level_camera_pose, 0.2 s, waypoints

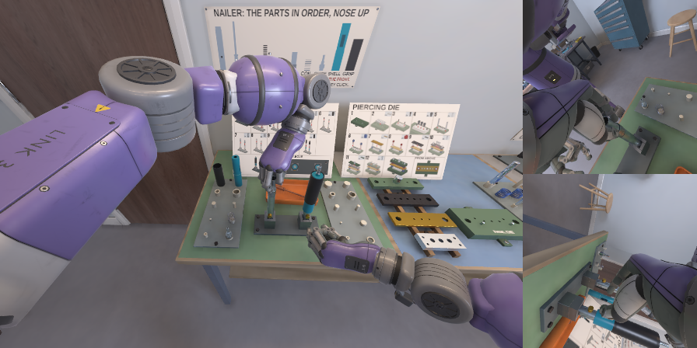R 146 409 236, -22 34 91, -97 0 -23, 12, tips 15 28 124, 15 66 125, 6 43 74, -10 40 66. L 26 313 316, -2 100 1, 55 0 83, 10, tips 14 -33 125, 24 -56 125, 5 -59 125, -10 -43 56. Base. Head 10 42. Camera 1295, 0 67 74, 100 0 0
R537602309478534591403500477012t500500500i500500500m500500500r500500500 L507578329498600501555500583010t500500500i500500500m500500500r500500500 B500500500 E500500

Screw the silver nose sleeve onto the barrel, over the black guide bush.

L507579329498600501555500583000t500499500i500501500m500501500
